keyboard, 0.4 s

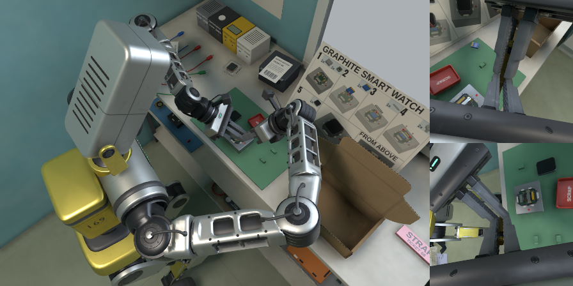R 60 857 522, -58 79 20, 64 30 70, 8. L 41 873 529, 75 62 -24, -30 0 -95, 8. Base. Camera 1017, -4 86 50, 100 5 0

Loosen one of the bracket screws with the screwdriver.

R> x8 L> z18
